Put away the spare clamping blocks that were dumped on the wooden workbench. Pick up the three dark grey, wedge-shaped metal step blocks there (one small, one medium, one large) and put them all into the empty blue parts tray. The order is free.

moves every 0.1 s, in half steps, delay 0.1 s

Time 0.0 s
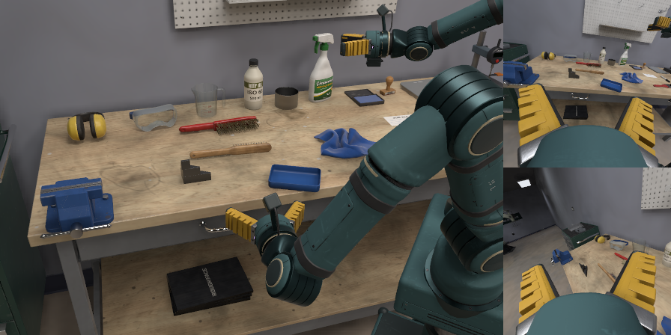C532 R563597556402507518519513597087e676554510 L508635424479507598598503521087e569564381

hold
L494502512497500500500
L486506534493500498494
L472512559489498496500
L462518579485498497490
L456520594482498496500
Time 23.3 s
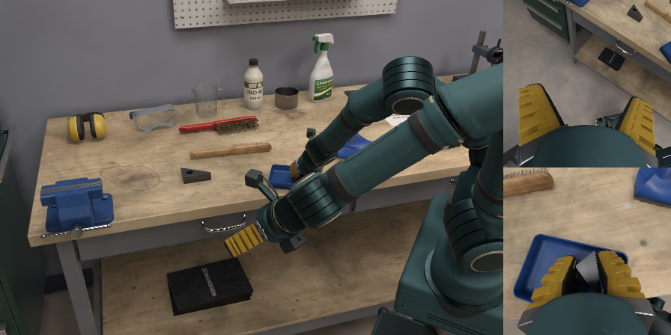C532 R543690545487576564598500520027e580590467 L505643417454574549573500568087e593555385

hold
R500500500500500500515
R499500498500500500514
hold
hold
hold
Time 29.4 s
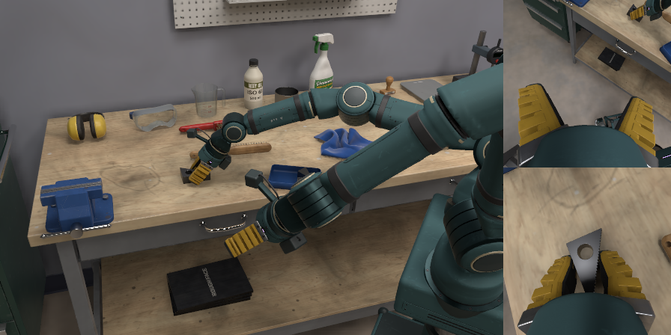C532 R463692544440580500500500600032e573631536 L505643417454574549573500568087e593555385

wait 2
R500502500
R500496500
R500486500
R499474498
R499462498
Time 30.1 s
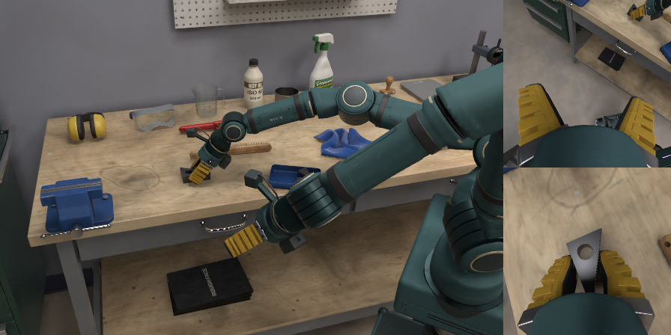C532 R463691544441581500500500600032e573631536 L504643417454574549573500568087e593555385

R500460500
R500474500
R500488500
hold
hold
R503474500500504500500
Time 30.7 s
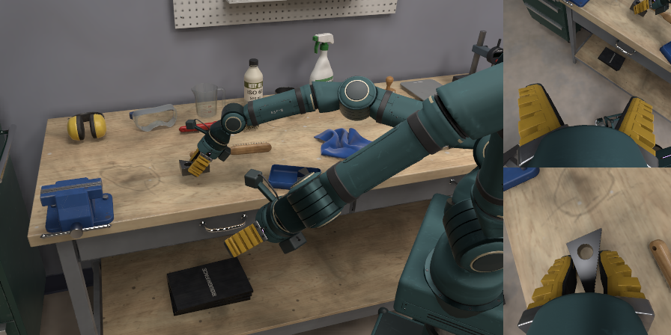C532 R463685544441580500500500600032e574627536 L504643417454574549573500568087e593555385

R507450500501506502500
R524426499501510502500e523420507
R550424500500514500500e539394511
R576440500500516500500
R597472499500516500500
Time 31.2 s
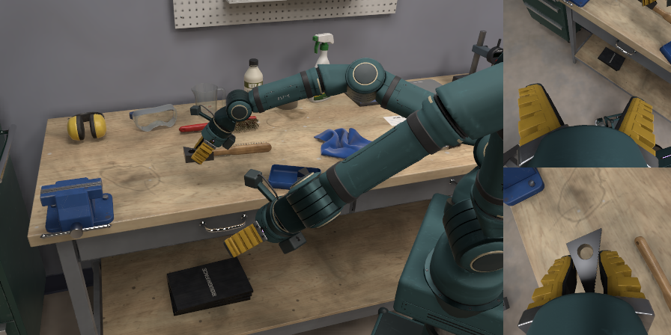C532 R468672544440580505507500600032e579612538 L504643417454574549573500568087e593555385

R604492501499514498500
R608496500499514498500
R610500499499514498500
R609498497499514498500
R607500499499512498500e542424443
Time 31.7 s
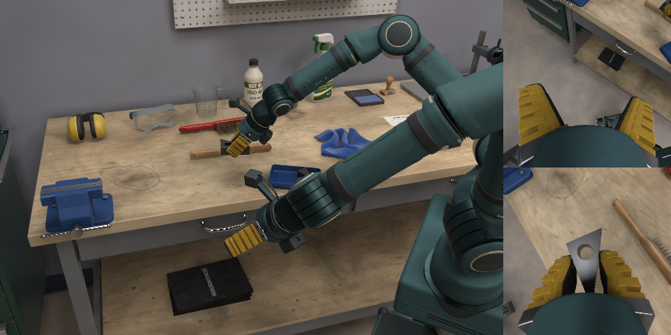C532 R495668543441580513521500598032e596584536 L504643417454574549573500568087e593555385

R604502498502512499500e532430423
R587502499502512499500e518446418
R568504496499508498500e502466410
R556506497499506498500e492478410
R554506499502508499500e491486416
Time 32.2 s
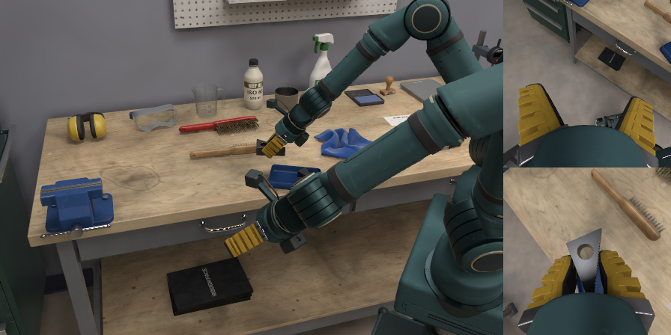C532 R518668543443580518531500595032e602568516 L505643417454574549573500568087e593555385

R551506501503508500500e492492430
R544508502502506499500e491498446
R523504500500504500500e495500471
R507500500
hold
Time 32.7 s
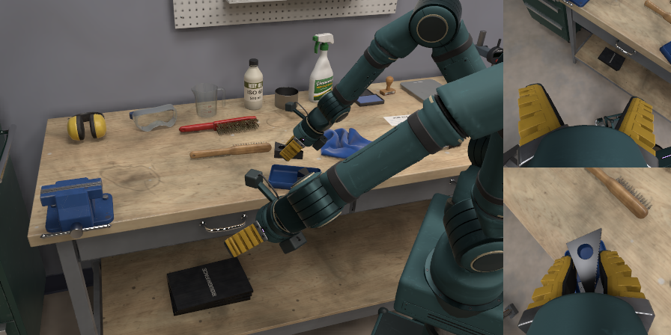C532 R531671543444580522537500593032e600566500 L505643417454574549573500568087e593555385

hold
R500520500
R500544500
R500556500
R500556500
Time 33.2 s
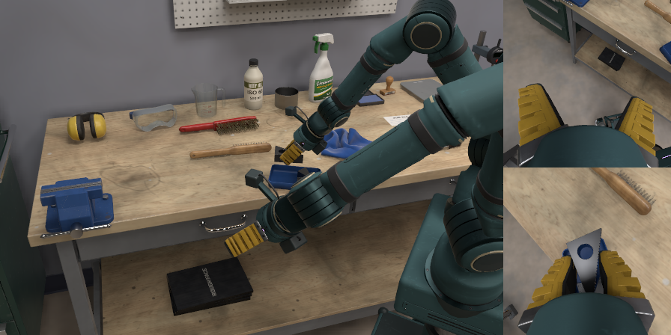C532 R531674543444580522537500593032e595569497 L505643417454574549573500568087e593555385

R503548500
R503538500
R502528499
R500524500
R500516500
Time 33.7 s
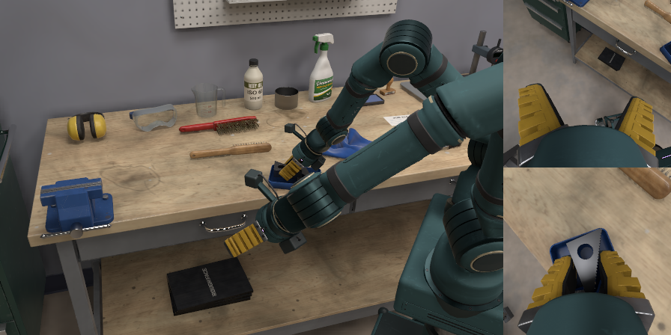C532 R531688543444580522537500593032e584580491 L505643417454574549573500568087e593555385

R503508500
R502502499
hold
hold
R500498500500500500518
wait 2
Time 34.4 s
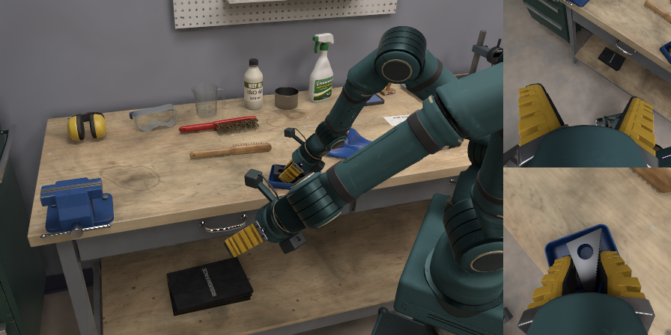C532 R531691543444580522537500593032e582582490 L505643417454574549573500568087e593555385

hold
hold
hold
hold
R500478500
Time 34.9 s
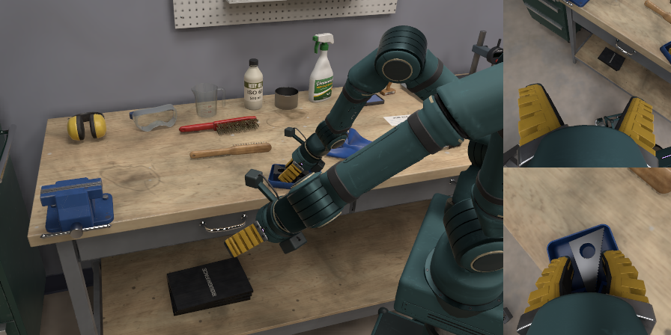C532 R531690543444580522537500593043e582582490 L505643417454574549573500568087e593555385

R502452499500500500511
R508430501
R517420502500500500513
R532418503
R549416505500500500512
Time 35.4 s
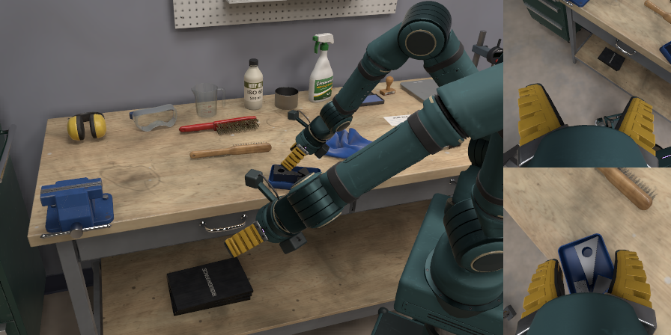C532 R534675543444580522537500593068e594570495 L505643417454574549573500568087e593555385

R567424509
R574438508500500500506
R563454507
R545472503
R522486503
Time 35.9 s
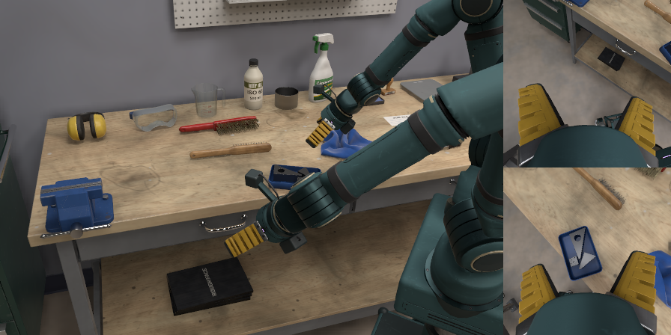C532 R550658545444580522537500593087e623555505 L505643417454574549573500568087e593555385

R508496501
hold
hold
hold
hold
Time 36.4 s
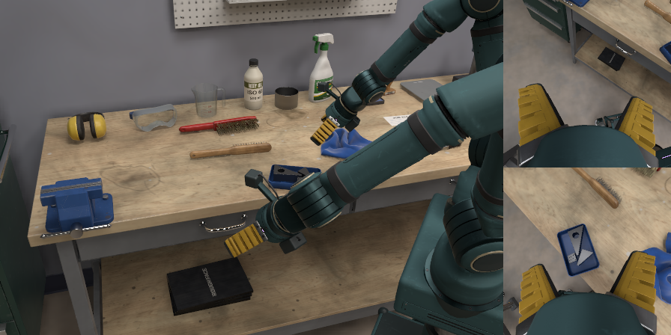C532 R553657545444580522537500593087e628554507 L505643417454574549573500568087e593555385

hold
hold
hold
hold
hold
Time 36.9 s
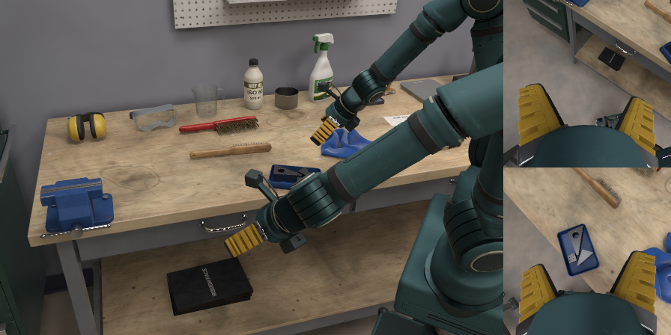C532 R553657545444580522537500593087e628554507 L505643417454574549573500568087e593555385

done
